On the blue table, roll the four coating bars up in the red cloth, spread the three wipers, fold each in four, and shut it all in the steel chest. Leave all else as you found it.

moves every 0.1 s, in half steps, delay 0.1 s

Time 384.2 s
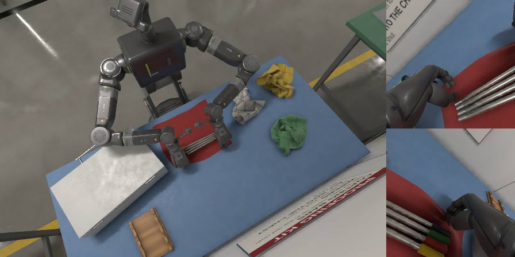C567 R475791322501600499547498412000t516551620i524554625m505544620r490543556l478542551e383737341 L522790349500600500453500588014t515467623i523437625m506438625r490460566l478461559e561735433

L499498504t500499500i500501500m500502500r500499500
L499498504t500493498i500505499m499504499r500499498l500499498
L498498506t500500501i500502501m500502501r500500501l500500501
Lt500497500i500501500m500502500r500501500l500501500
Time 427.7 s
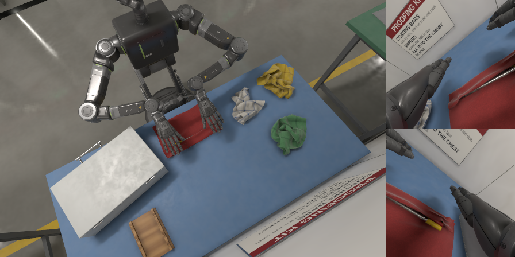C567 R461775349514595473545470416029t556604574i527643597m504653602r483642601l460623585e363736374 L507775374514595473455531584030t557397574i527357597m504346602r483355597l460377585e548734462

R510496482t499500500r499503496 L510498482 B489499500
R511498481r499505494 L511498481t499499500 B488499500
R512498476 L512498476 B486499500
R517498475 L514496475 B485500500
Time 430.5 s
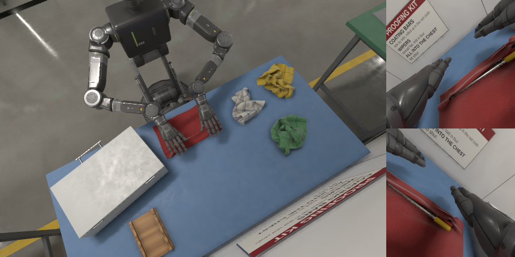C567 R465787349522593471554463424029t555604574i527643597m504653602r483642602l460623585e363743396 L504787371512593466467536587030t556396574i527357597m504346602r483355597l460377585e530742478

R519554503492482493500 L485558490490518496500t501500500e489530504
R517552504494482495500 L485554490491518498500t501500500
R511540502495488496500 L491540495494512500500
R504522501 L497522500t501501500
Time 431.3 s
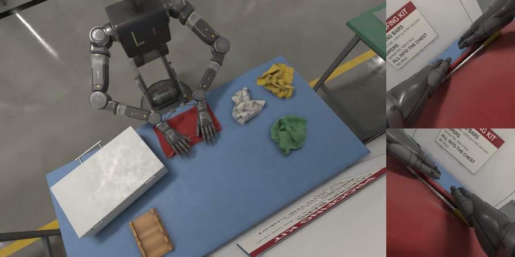C567 R469801349530590469562457434029t555604574i527643597m504653602r483642601l460623585e365750398 L501802368508591458479542588030t557397574i527357597m504346602r483355597l460377585e527749479

R499512502 L500510500
R499510502 L499510502
hold
R500500503
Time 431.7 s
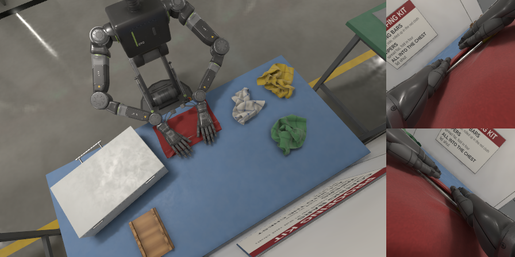C567 R469804349530590470562457434029t555604574i527643597m504653602r483642601l460623585e365752399 L501805368508591458479542588030t556396574i527357597m504346602r483355597l460377585e526751479

L502496501498500499500
Rr500499500
Rr500503496 L500498503
hold
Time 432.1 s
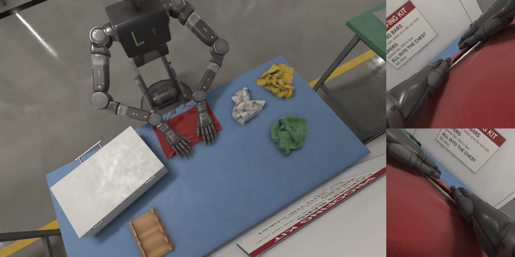C567 R469804349530590470561457434029t555604574i527643597m504653602r483640603l460623585e365752399 L501805368508590458479543588030t556396574i527357597m504346602r483355597l460377585e526751479

R499496504 L498498506
R495496509 L496498510
R491496513 L494498516
R488498516 L493496518
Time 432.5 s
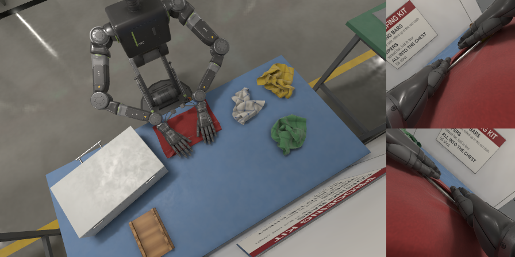C567 R469804350530590470562457434029t555604574i527643597m504653602r483642601l460623585e364752399 L500805369508590458479543588030t556396574i527357597m504346602r483355597l460377585e527751480

R488498516 L493496518
R488498514 L496498517
R490496515 L494498516
R490496515 L493498518
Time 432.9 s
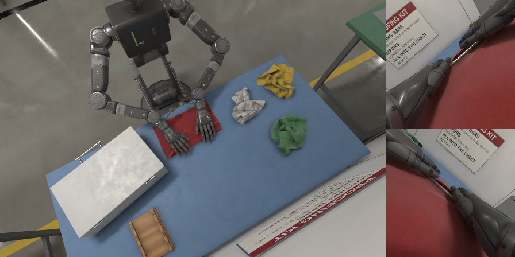C567 R466804353530590469561457434029t555604574i527643597m504653602r483642601l460623585e361753400 L499805373509590458479543588030t556396574i527357597m504346602r483355597l460377585e528752482

R490498515 L493496518e508496507
R490498515 L494496519
R491498516r500499500 L494496516
R490498515r500500499 L493500518
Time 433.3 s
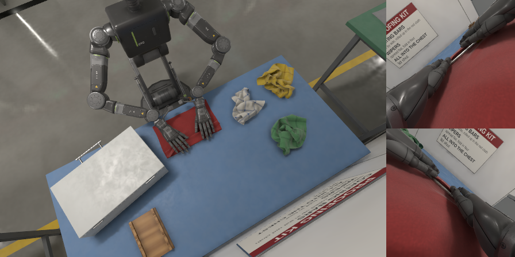C567 R465804356530590469561457434029t555604574i527643597m504653602r483643601l460623585e358753401 L498804376508590458479543588030t556396574i527357597m504346602r483355597l460377585e529752484

R490500515 L494498516
R488500516r499505493 L494498516
R488500516r499505492 L494496516
R490500515r499501496 L493498518
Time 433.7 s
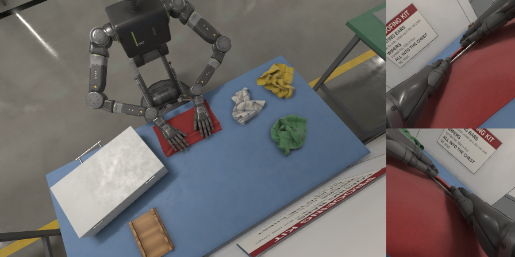C567 R463804359530590469562457434029t555604574i527643597m504653602r483643600l460623585e356754401 L497805379508590458479543588030t556396574i527357597m504346602r483355597l460377585e530753486

R490498515r499501496 L494498519
R490498515r500501498e490494499 L493498518
R490496515r500501500 L493496518
R490496515r500500501 L493496518
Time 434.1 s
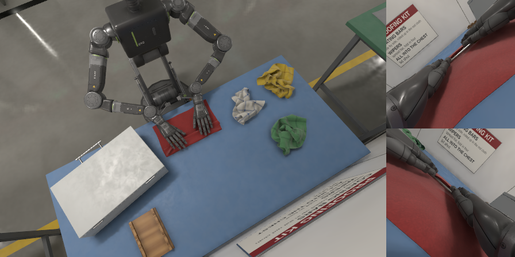C567 R460804362530590469562457434029t555604574i527643597m504653602r482646596l460623585e353753402 L495804382508590458479543588030t556396574i527357597m504346602r483355597l460377585e531753488

R492498512 L495498515
hold
hold
R499498502
